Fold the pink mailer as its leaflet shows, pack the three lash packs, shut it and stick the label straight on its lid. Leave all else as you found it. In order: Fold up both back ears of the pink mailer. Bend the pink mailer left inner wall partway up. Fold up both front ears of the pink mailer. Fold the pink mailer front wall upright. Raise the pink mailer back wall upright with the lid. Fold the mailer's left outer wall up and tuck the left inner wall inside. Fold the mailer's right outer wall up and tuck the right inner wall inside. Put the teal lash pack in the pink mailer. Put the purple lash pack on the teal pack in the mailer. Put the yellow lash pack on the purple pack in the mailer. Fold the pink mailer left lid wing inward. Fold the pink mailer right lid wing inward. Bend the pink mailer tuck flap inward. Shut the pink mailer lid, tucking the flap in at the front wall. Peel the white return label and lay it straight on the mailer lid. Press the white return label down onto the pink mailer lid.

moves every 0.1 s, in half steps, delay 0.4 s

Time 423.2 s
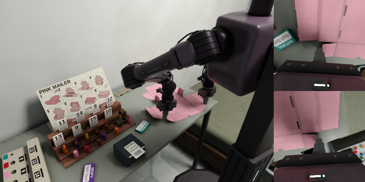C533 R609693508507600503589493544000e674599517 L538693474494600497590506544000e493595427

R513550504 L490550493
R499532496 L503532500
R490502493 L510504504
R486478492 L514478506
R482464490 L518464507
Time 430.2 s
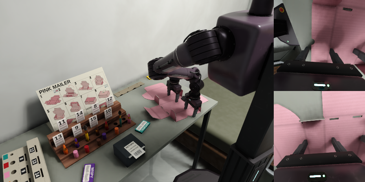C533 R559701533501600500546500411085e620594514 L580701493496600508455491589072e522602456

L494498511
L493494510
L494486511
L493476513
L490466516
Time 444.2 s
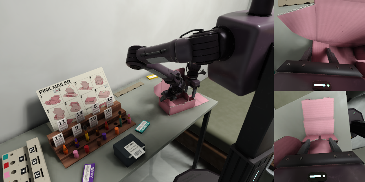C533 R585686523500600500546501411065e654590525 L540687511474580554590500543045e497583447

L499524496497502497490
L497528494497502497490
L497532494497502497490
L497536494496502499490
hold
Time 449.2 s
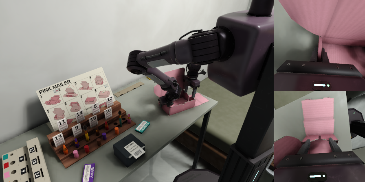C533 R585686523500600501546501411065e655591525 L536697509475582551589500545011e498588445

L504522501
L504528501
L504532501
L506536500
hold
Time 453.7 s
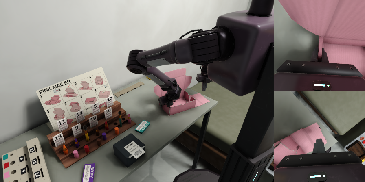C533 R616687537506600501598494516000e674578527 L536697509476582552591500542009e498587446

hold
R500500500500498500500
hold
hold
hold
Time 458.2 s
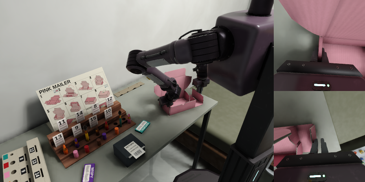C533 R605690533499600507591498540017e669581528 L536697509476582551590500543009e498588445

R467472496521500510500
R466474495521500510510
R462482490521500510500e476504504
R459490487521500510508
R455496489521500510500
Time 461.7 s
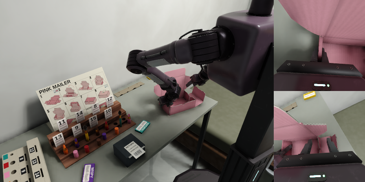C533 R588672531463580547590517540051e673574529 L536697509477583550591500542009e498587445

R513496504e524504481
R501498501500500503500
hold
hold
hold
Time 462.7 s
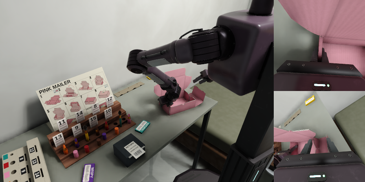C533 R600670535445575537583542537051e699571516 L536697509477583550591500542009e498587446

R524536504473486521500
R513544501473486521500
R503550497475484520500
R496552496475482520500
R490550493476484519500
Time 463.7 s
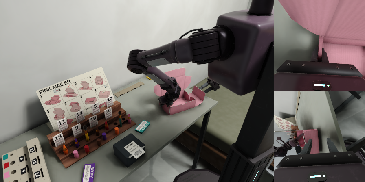C533 R608692538418555486551583523051e691585517 L536697509477583550591500542009e498587445

R460500480e476508510
R467500482
R470498485
R476492487
R479488487
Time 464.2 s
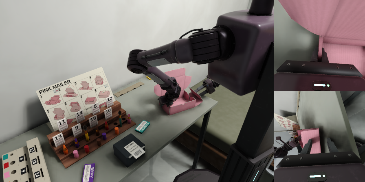C533 R599694533417553484550584522051e686588518 L536697509477583550591500542009e498587446

R474484486503502497500
R479484487507506493500
R482482490513508490500
R482484493515510487500
R482488496518510481500
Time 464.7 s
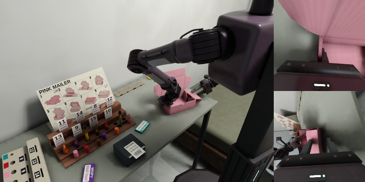C533 R593691531417554485550584523051e685587519 L536697509476583550591500542009e498587445

R484492496521510476500
R484492496524510476500
R484494496527510476500
R482494496527510476500
R480496497524510476500
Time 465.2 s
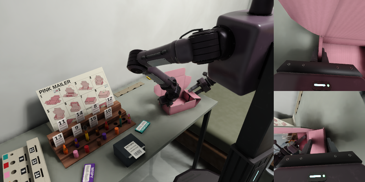C533 R588688529425566501564571529051e687582521 L536697509477583550591500542009e498587445

R479496499525508477500e459506516
R477496500527506479500e453510516
R480498500527506479500e449516512
R482498499527506479500
R480500497525504477500
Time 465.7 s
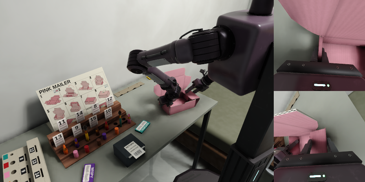C533 R584687528443579525581546537051e681582523 L536697509476583550590500543009e498587445

R480502497522502474500
R482502499518502476500
R484502499514500477500
R490502499507500487500
R494502500503500497500
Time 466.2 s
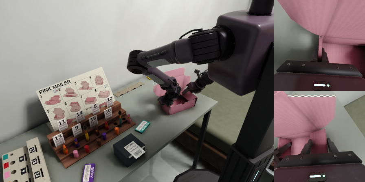C533 R580687528461581544589520542051e670585525 L536697509475583550590500544009e498588445

hold
hold
R497506506501500499488 L503506503
R497514506503498494481 L501508504
R500518506
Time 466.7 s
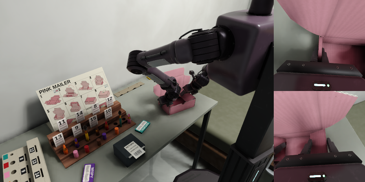C533 R578687527472581551590505543051e662591524 L536697509475583550590500544009e498588445

R500522506500498500478
R492526503497498503500
R490532501496500501493
R493536504
R492542506
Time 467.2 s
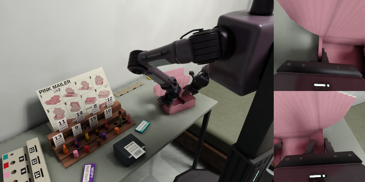C533 R580688528474580554590500543028e661591524 L536697509475583549590501544009e498588446

R493546507
R494550509496500501494
R494552511496500501500
R493546510496500501490
R496540510496500501490
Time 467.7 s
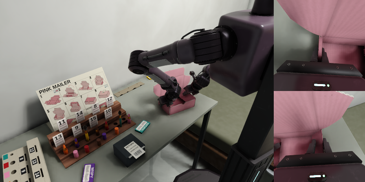C533 R580688529474580554590500544025e661591524 L536697509475583549590501544009e499588446

R499540510496500501490
R497538511494500500490
R497536511496500499490
R497536511497500500500
hold
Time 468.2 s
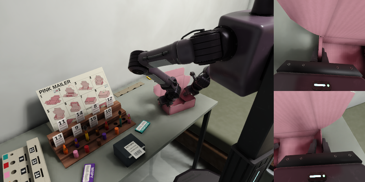C533 R581690529473580554590501544019e661591525 L536697509475583550590500544009e499588446

hold
hold
hold
hold
hold
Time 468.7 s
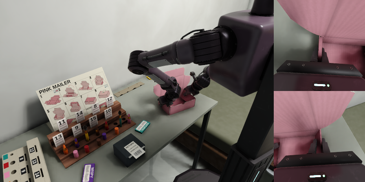C533 R581690529473580553590501544017e661590525 L536697509475583550590500544009e498588446

hold
hold
hold
hold
hold
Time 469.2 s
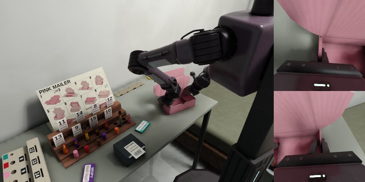C533 R581690529473580553590501544016e661590525 L536697509475583550590500544009e498588446

hold
hold
hold
hold
hold
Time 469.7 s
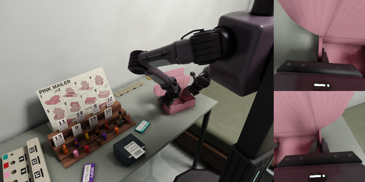C533 R581690529473580553590501544015e661590525 L536697509475583550590500544009e498588446

hold
R494532509497502500490
hold
hold
hold
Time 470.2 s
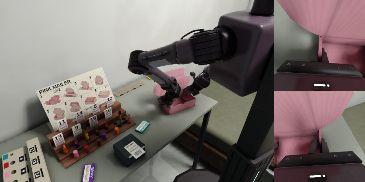C533 R581690530473581553590501544014e661590525 L536697509475583550590500544009e498588446

hold
hold
hold
hold
hold
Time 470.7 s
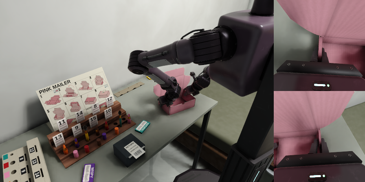C533 R582691530474581553590500544012e661591525 L536697509475583550590500544009e498588446

hold
hold
hold
hold
hold
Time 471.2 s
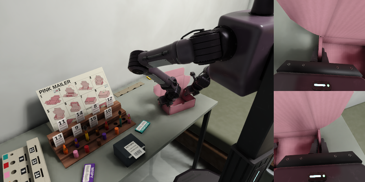C533 R582691530474581553590500544011e661591525 L536697509475583550590500544009e498588446

R490532507499500501508
R490534507
R490538507
R490540507
R490544507
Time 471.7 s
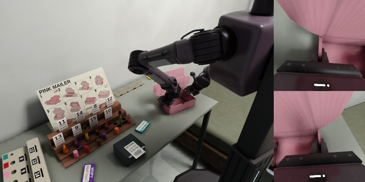C533 R582691530474581553590500544010e662590525 L536697509475583550590501544009e498588446

R490546507
R489546506497502503508
R496504504499500499500 L496504504500500500500
R497498503499498499508
hold
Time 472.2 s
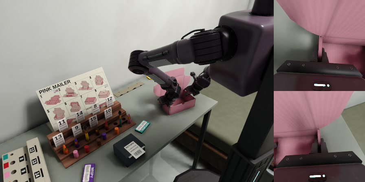C533 R582691530474581553590500544009e661590525 L536697509475583550590500544009e499588446

R499500496500500500508
hold
hold
R499500499499500501508
L497504500500500500500
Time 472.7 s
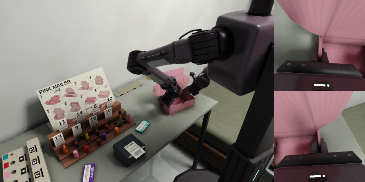C533 R581691531474581553590500544010e661590525 L535697509475583549590500545009e498588445

hold
R500504500
R499510501
R497514503
R497518503500502497500
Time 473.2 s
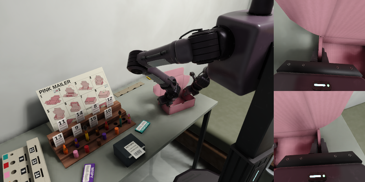C533 R581691531474581553590500544010e662590525 L535697510475583549590500544009e498588445

R496524504
R494532506
R494534506
R496530504499500499508
hold
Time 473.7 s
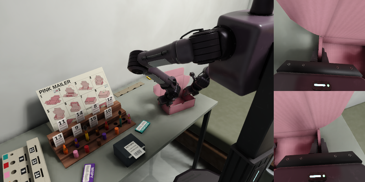C533 R581692531474581553590500544011e661591524 L535697510475584549590500544009e498588445

hold
hold
hold
hold
hold
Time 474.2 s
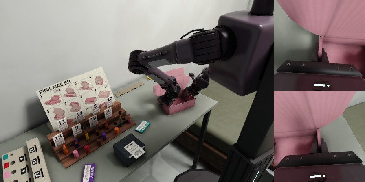C533 R581693531474581553590500544011e660592524 L535697510475584549590500544009e498588445

hold
R496522501
R496528501
R497530500
R497532500
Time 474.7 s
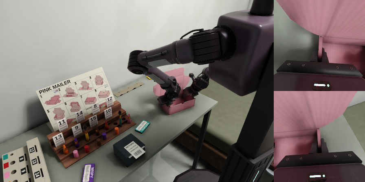C533 R581694531475581552590500544011e660592524 L535697510475584549590500544009e498588445

hold
R497528500
hold
hold
R497518500503500503492
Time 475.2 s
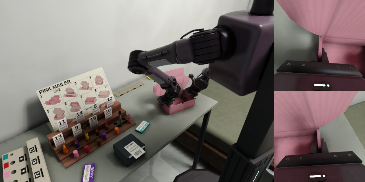C533 R581696532475582552590500544011e659592524 L535697510475584549590500544009e498588445

R497508500
R497502500
R497496500
R496494499504500501497
hold
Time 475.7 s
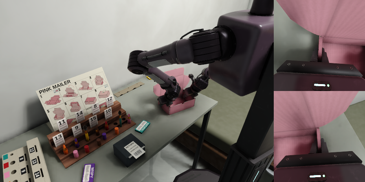C533 R581696531475582551590500544010e660593524 L535697509475584549590500544009e498588445

R496496499503500503497
hold
hold
hold
hold
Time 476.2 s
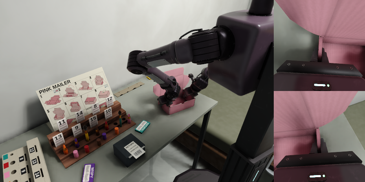C533 R581696532475582552590499544008e660593524 L535697509475584549589500545009e498588445

hold
R497502497503500503508
R497506497
R497510497
R497514497
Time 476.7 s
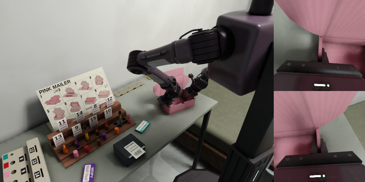C533 R581696532475582552590499544008e660592524 L535697509475584549589500545009e498588445

R499520499504502501508
R499524499
R499528499
R499532499
hold
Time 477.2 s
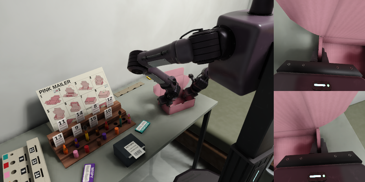C533 R581696532475582551590500544009e660593524 L535697510475584549589500545009e498588445

hold
hold
R499532499504500501500
R499532499506500503500
R500532500509500503500
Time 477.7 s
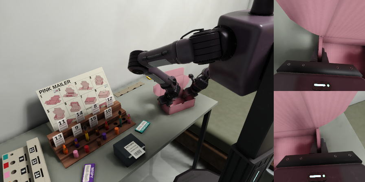C533 R581696532475582551590500544009e659593524 L535697510475584549589500545009e498588445

R500532500510500504508
hold
R500532500511500506500
hold
R500532500511500503508
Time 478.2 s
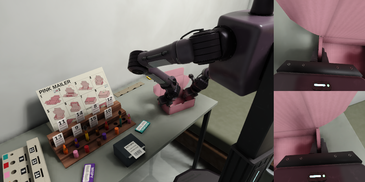C533 R581696532475582552590500544009e659593524 L535697510475584549589500545009e498588445

hold
R500530500510500504500
hold
R500530500
hold
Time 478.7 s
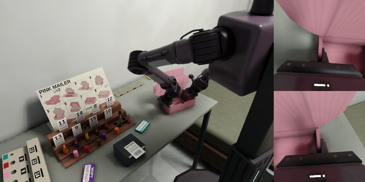C533 R581696532475581552590500543010e659593524 L535697510475584549589500545009e498588445

hold
hold
hold
hold
hold
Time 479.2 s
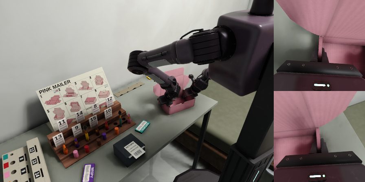C533 R581697532475581553590500543010e659593524 L535697510475584549589500545009e498588445

hold
R501530501
R501532501511500506500
R501534501
R501534501514500506500
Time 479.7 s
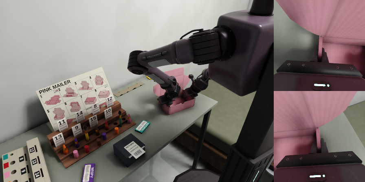C533 R581697532475581552590500543010e659593524 L535697510475584549589500545009e498588445

R501536501
R501536501513498504508
hold
hold
hold
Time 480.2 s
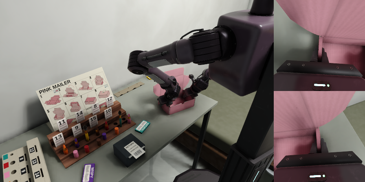C533 R581697532474581553590501543010e659593523 L535697510475584549589500545009e498588445

hold
hold
R503528500507500499500 L500498500
R503518500501500496510 L500494500501500501510
R501506499501500499507 L499488501501500501508
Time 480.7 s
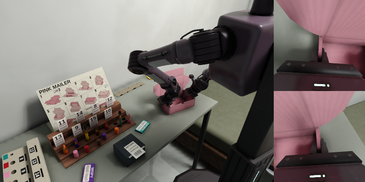C533 R581697532473581552590502543010e659593524 L535697509475584549589500545009e498588445

R500492503507502504506 L499484501501500501517
hold
L501494496501500499500
R501498496
R501500496503500500500
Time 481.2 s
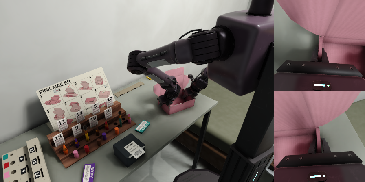C533 R581696532475583550590501543020e660593524 L535696510475584549589501545016e498588445

hold
R503494497 L501496496
R511462480 L508464483
R520428463 L515432467
R529416459 L515420459
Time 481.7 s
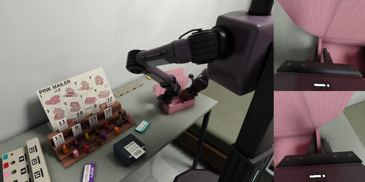C533 R581696532475581552590500543026e660593524 L535695510475584549589500545026e497587445

R538424467500500500500 L508428455500498500540
R554448491497500497500 L487454445499490499540
R571472514496500496500 L464482437496480499540
R584486526494500497500 L447504428496472499540
R589490532494500497500 L437514424496470499540
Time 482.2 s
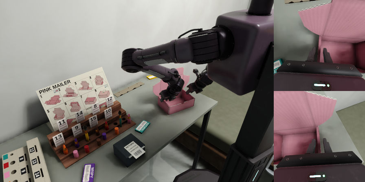C533 R586681525475581553590500543026e668589524 L538681503475584549589500545026e492583440

R589492532494500497500e573444480 L434518421496470499540
R584494529496500499500 L434518418496470499540
R551496517 L434518418494470497529e485482441
R518500504 L434518421494470497500e488480446
L436518425494472497500
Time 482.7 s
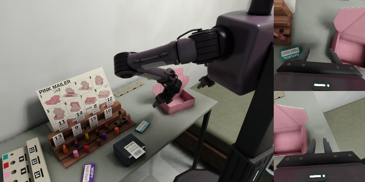C533 R609674531477585548590500543026e692574521 L524679482466586539576501565081e484580421

L443518433496474499500
L464510454497482500500
L486504477
L497500492500498500500
L500500497
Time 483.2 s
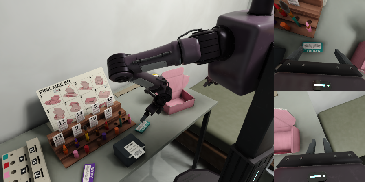C533 R615674533477585547590500543026e697571518 L507684462460588525555502583110e481575405

hold
hold
hold
hold
hold
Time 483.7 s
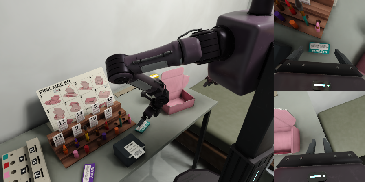C533 R615674533477585548590500543026e697571518 L505684459459588523552503585110e481575403

R504498499 L500500497
hold
hold
R501500499
hold
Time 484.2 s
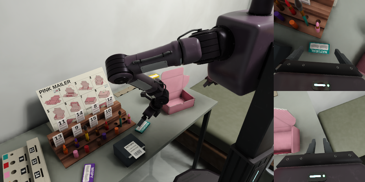C533 R616674533477585548590500543026e697571518 L504685459459588523552503585110e481575403

L499510501
L493532504504502501500
L490544504506502503500
L489544506506502503500
L492538506504502501500
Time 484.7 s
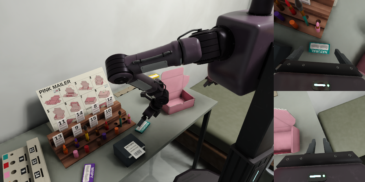C533 R616674533477585548590500543026e698571518 L504685459459588523552502585110e481575403

L494532503e507520510
L497526500e507520501
L499520499e506514506
L501512499
hold
